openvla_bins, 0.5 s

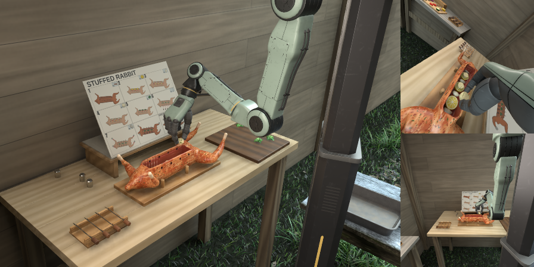R -79 18 1549, -2 89 46, -66 34 -67, 11, tips 20 34 149, 21 76 150, 8 53 80, -14 50 71. Base. Camera 839, 4 -90 -44

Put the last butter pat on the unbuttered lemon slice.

130 159 138 128 128 128 0 128 128 128 128 128 128 128 128 128 128 128 128 128 128 128
